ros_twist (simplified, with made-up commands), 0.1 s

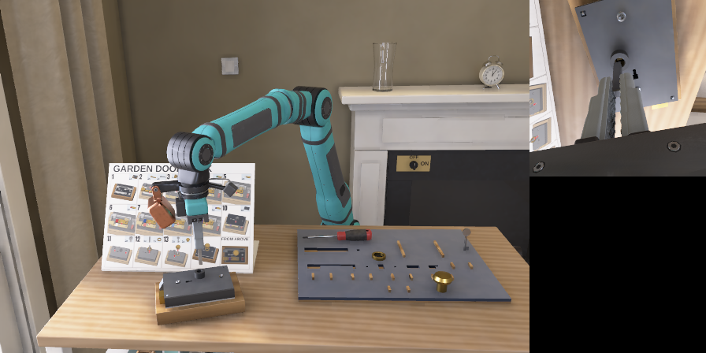R 757 -383 155, 0 1 -100, 96 29 0, 7. Camera 1788 -126 681, -94 -9 -33, -8 100 -3

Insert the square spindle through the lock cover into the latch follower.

twist: {linear: {x: 0.000, y: 0.000, z: 0.000}, angular: {x: 0.00, y: 0.00, z: 0.00}}
gripper: {position: 0.000}
